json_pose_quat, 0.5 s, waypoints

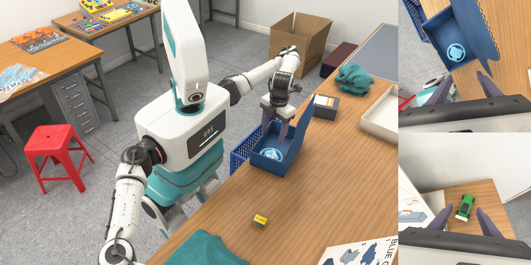R 679 -417 89, 54 -6 -84, -30 -95 -12, 74. L 265 252 236, -3 1 -100, 98 -20 -3, 77. Base. Camera 655 -569 1058, -52 53 -67, 75 65 -6
{"right": {"position": [0.679, -0.417, 0.089], "rotation": [0.017, -0.945, 0.164, -0.281], "gripper": 0.074}, "left": {"position": [0.265, 0.252, 0.236], "rotation": [0.013, -0.775, -0.631, 0.010], "gripper": 0.077}, "base": [0.000, 0.000, 0.000]}

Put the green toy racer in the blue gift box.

{"right": {"position": [0.701, -0.424, 0.035], "rotation": [0.020, -0.948, 0.157, -0.275]}}
